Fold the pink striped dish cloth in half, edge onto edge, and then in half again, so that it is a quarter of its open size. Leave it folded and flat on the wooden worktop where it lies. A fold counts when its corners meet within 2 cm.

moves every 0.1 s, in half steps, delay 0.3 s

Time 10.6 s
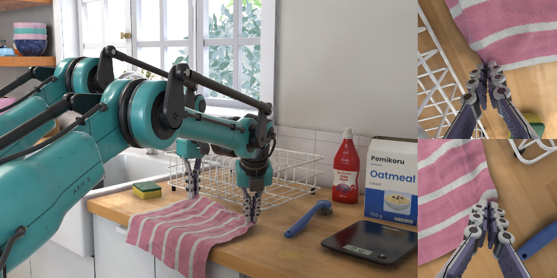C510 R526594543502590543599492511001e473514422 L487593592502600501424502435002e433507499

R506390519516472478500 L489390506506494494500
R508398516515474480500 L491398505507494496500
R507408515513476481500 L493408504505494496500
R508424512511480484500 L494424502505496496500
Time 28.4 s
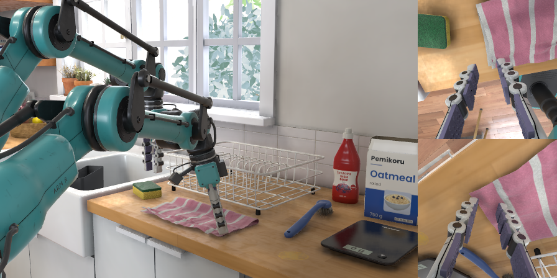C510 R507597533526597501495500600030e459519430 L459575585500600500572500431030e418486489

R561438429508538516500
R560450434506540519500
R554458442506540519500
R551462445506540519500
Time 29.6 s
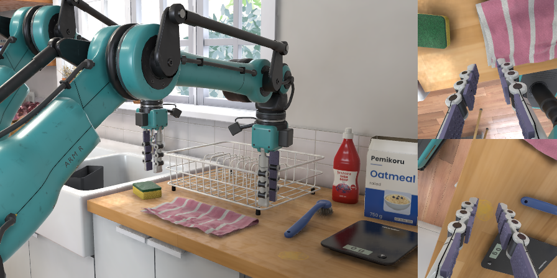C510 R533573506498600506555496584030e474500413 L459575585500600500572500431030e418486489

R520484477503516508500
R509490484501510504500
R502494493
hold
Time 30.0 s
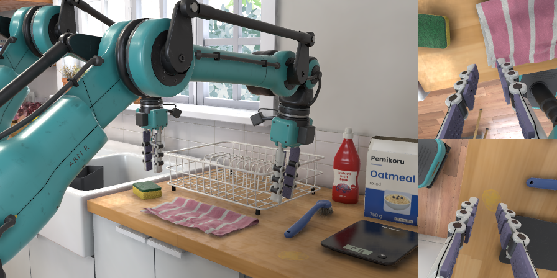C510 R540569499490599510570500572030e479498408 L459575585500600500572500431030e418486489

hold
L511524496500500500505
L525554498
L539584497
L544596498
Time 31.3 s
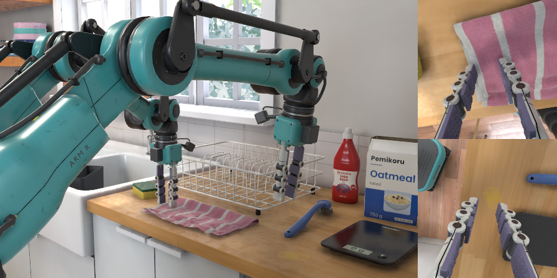C510 R540569498490599510571500571030e479498408 L469602585500600500572500431035e426499497

L499500498500500500490
L499500498500500500490
L499498498500500500490
L499498498500500500490
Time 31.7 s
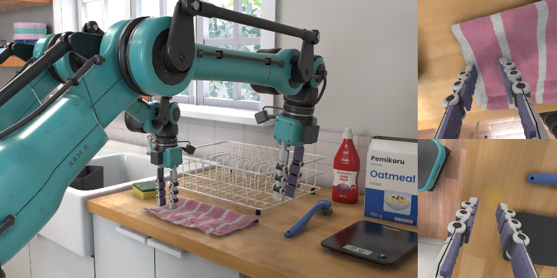C510 R540569498490599510571500571030e479498408 L469602585500600500572500431035e426499497

L499498496499500498490
L499498496499500498490
R499496496 L499498496500500500492
L499498498500500500495
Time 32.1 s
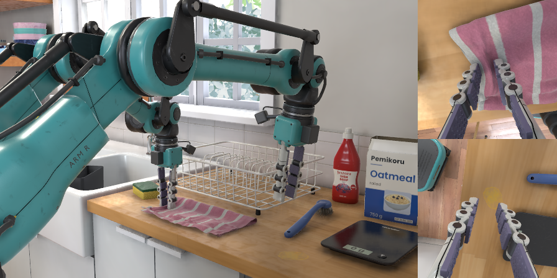C510 R540569498490599510571500571030e479498408 L469602585500600500572501431017e426499497

hold
hold
hold
L504470492
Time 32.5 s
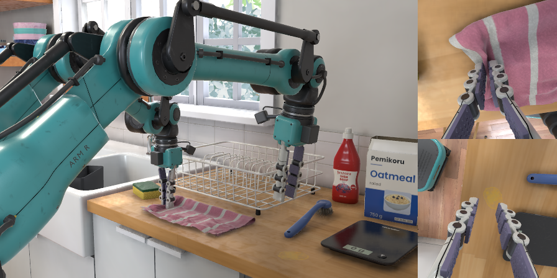C510 R540569498490599510571500571030e479498408 L469602585500600500572500431005e426499497

L510446486
L513432483
L511436484
L507458489
L503478495
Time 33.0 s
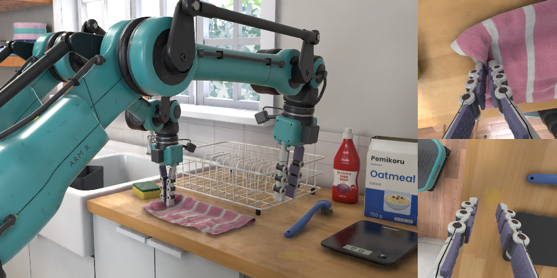C510 R540569499490599510571500571030e479498408 L470599585500600500572500431005e426497495

hold
hold
hold
L511470484503500503500
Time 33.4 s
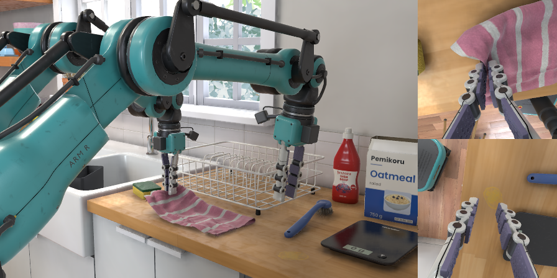C510 R540569498490599510571500571030e479498408 L472591583500600500572500431005e425494493

L526446470506500504500
L540424457509500508500
L548418448509500509500
L558426441510500511500
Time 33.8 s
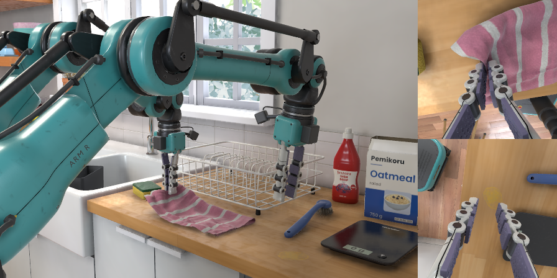C510 R540569498490599510571500571030e479498408 L472589582499600501572501431005e426492490

L566442432513500513500
L571466428513500515500
L573490423513500515500
L574516425513500515500
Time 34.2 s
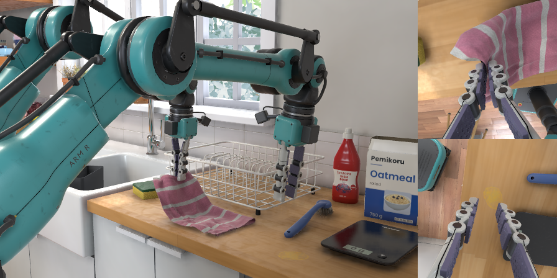C510 R540569498490599510571500571030e479498408 L481576573494600506572509431005e429485481

L571538428513500513500
L563560437513500513500
L553574444510500511500
L544580454509500509500
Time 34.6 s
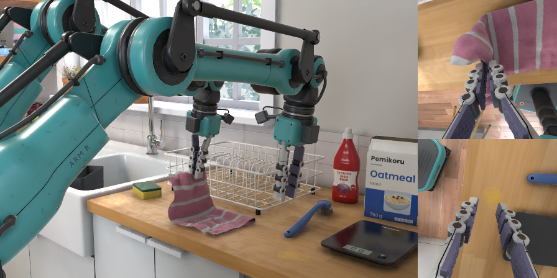C510 R540569498490599510571500571030e479498408 L494576561485598515571521433005e436484475

L535578461509500508500
L528566470506500506500
L521552476504500505500
L513530483
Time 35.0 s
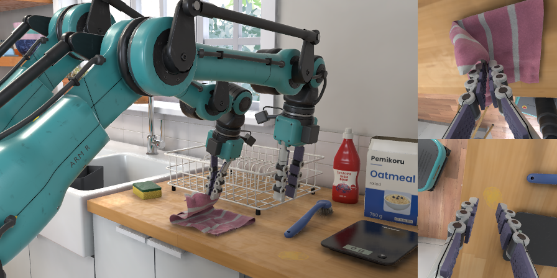C510 R540569498490599510571500571030e479498408 L503587552479596521569529434005e442488473

hold
hold
hold
hold
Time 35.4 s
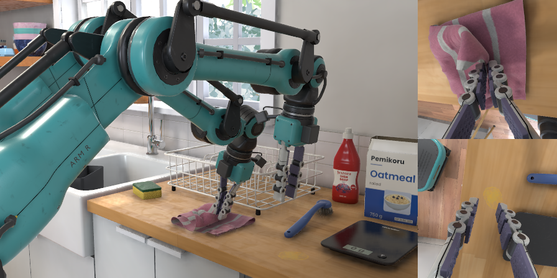C510 R540569498490599510571500571030e479498408 L507598548475594524568534435005e448494474

L504496494
L508498491
hold
L504496492
hold
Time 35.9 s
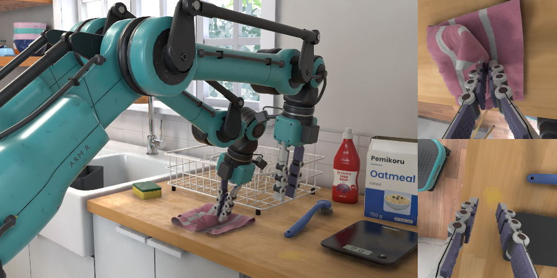C510 R540569498490599510571500571030e479498408 L507598548476594523568534435005e448494474

hold
hold
L499496498502500499528
hold
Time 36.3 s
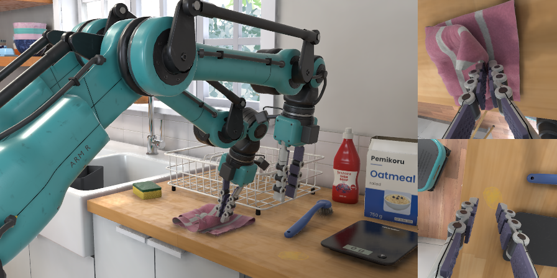C510 R540569498490599510571500571030e479498408 L508599547476594523568534435005e449494473

hold
hold
L501492496
L507474489
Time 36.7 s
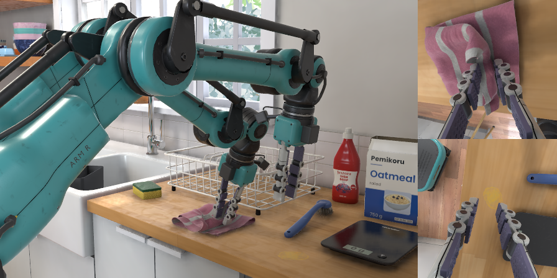C510 R540569498490599510571500571030e479498408 L509599547476594524568534435033e449494473

L513452481497500499500
L507428477491500492500
L493414479487500485500
L472412486480500479500
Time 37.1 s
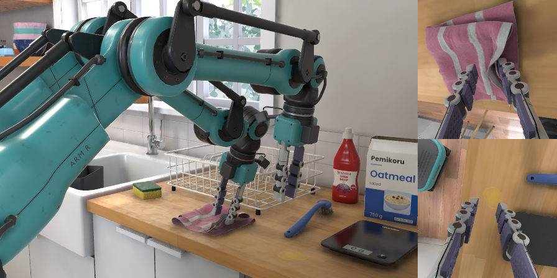C510 R540569498490599510571500571030e479498408 L510595546476594524568534435033e448492472

L461418492477500474500
L459428497475500475500
L463438497477500476500
L472450497481500481500
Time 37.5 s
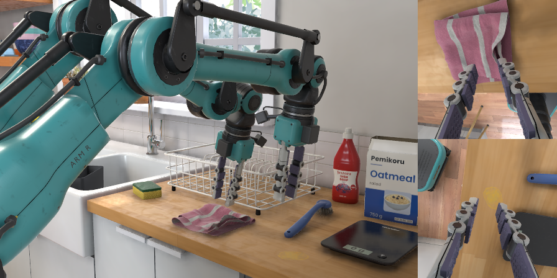C510 R540569498490599510571500571030e479498408 L507581543486598514571520432033e439483469

L477460495487500485500
L486474496
L492486496497500497500
hold
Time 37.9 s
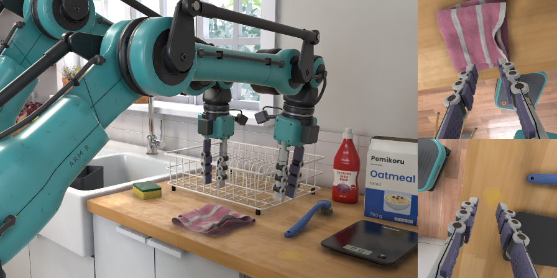C510 R540569498490599510571500571030e479498408 L501572543499600502572502431033e431478469

hold
L497518503500500500497
L496540508
L494564515
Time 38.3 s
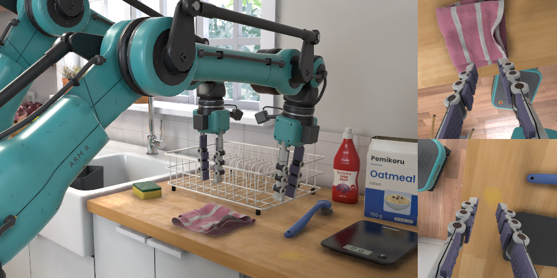C510 R540569498490599510571500571030e479498408 L501571543500600500572500431033e430477469

L495576516
L495580516
L494576515
L500566506
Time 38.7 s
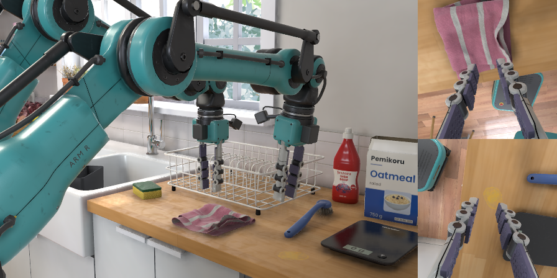C510 R540569498490599510571500571030e479498408 L500579545500600500572500431030e431479471

L505554496
L515540482
L523528473
L526520470
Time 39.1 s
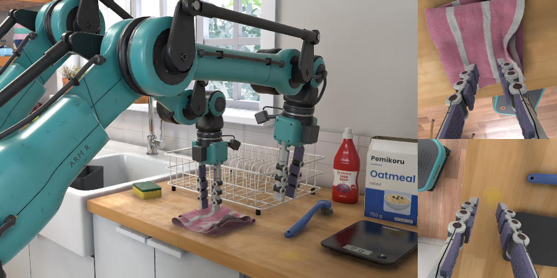C510 R540569498490599510571500571030e479498408 L500594547500600500572500431030e436486477

L525514473
L517514482
L509512489
L503512495
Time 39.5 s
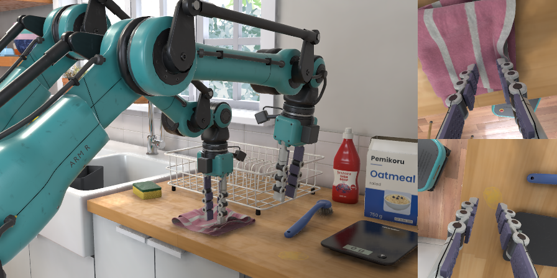C510 R540569498490599510571500571030e479498408 L504599543500600500572500431030e439488476

L501510496
hold
hold
L499502498
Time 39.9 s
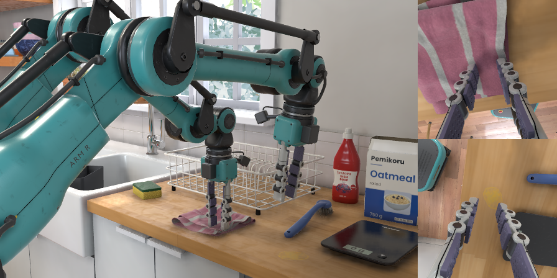C510 R540569498490599510571500571030e479498408 L505601542500600500572500431030e440489477

hold
hold
L499502498500500500490
L499500498500500500490
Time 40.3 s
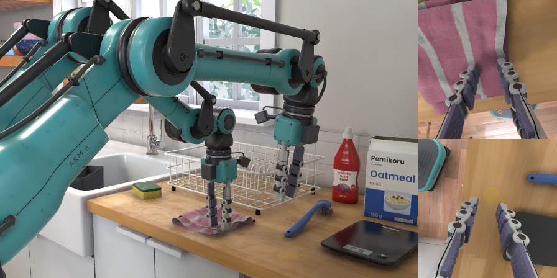C510 R540569498490599510571500571030e479498408 L505602542500600500572500431030e440489477

L499500498500500500490
L499500498501500502490
L497500499503500501490
L499500498503500501490
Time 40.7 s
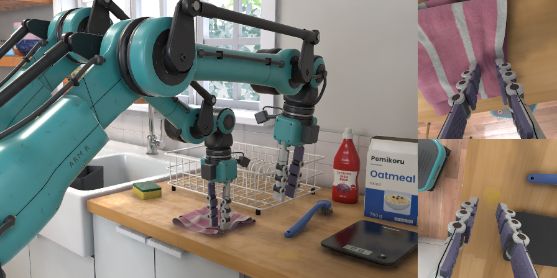C510 R540569498490599510571500571030e479498408 L505602542501600499572499431020e440489477

L499500498500500500495
L499498498500500500495
hold
hold
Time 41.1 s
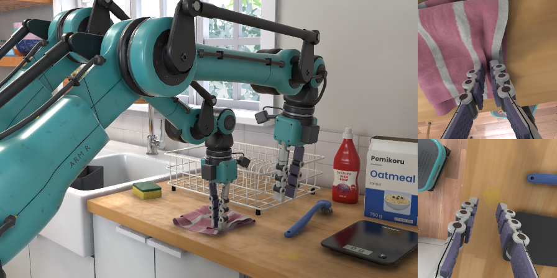C510 R540569498490599510571500571030e479498408 L505602542500600500572500431002e440489477

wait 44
L499498496500500500530
hold
hold
L499496498
hold
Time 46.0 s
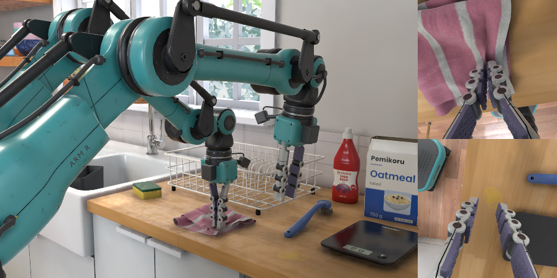C510 R540569498490599510571500571030e479498408 L505602542500600500572500431002e440489477

hold
hold
hold
L499484498
